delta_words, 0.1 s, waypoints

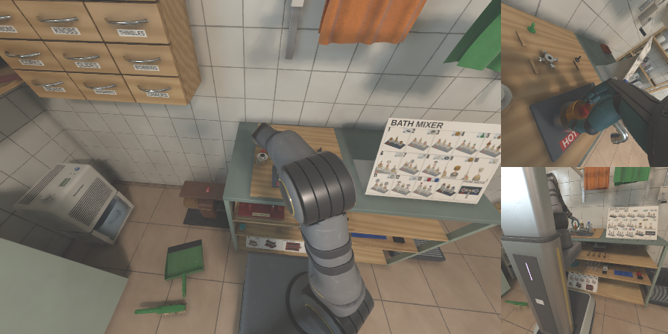R 139 552 464, 0 100 0, 95 0 32, 34, tips 13 14 104, 17 61 105, 3 60 105. Base. Camera 1405, 0 77 63, 100 0 0

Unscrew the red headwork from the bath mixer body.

R left 2 ccw 43 close 15t502529492i500482495m501491497 B500500501
